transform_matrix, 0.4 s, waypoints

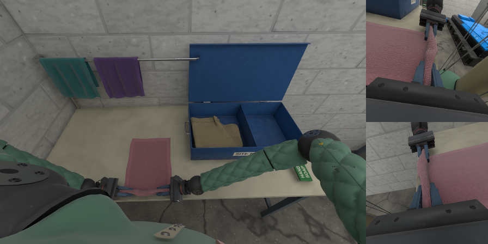R 328 234 17, -34 86 -38, 92 38 4, 18. L 273 372 17, 34 -86 -38, -93 -36 -3, 15. Base. Head 20 49. Camera 133 34 860, 61 22 -76, 34 -94 0
right matrix: -0.178 0.923 -0.341 0.328 0.341 0.383 0.859 0.234 0.923 0.037 -0.383 0.017; gripper: 0.018
left matrix: 0.107 -0.934 0.342 0.273 -0.369 -0.357 -0.858 0.372 0.923 -0.034 -0.382 0.017; gripper: 0.015
base: 0.000 0.000 0.000
head: 0.351 0.851

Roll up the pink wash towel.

right matrix: -0.307 0.880 -0.362 0.337 0.124 0.414 0.902 0.238 0.944 0.232 -0.236 0.052; gripper: 0.014
left matrix: -0.139 -0.921 0.364 0.283 -0.306 -0.310 -0.900 0.377 0.942 -0.237 -0.239 0.052; gripper: 0.013
